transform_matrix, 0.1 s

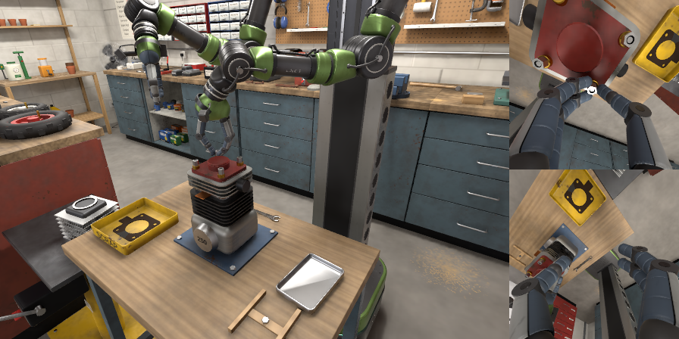R 535 -335 384, 0 0 -100, -59 -81 0, 70, tips 0 -45 145, 12 43 147, -12 43 146. L 512 -140 255, 0 1 -100, 40 -91 -1, 5, tips 0 12 146, 12 -11 147, -12 -9 147. Base. Camera 1027 395 549, -70 -56 -44, -61 79 -4
right matrix: 0.806 -0.592 0.002 0.535 -0.592 -0.806 0.001 -0.335 0.001 -0.002 -1.000 0.384; gripper: 0.070; thumb: 0.000 -0.045 0.145; index: 0.012 0.043 0.147; middle: -0.012 0.043 0.146
left matrix: 0.915 0.404 -0.001 0.512 0.404 -0.915 0.009 -0.140 0.003 -0.009 -1.000 0.255; gripper: 0.005; thumb: 0.000 0.012 0.146; index: 0.012 -0.011 0.147; middle: -0.012 -0.009 0.147
base: 0.000 0.000 0.000

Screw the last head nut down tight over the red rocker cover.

left matrix: 0.976 -0.218 0.004 0.510 -0.218 -0.976 0.005 -0.140 0.003 -0.005 -1.000 0.255; gripper: 0.002; thumb: 0.000 0.011 0.145; index: 0.012 -0.010 0.146; middle: -0.012 -0.006 0.147
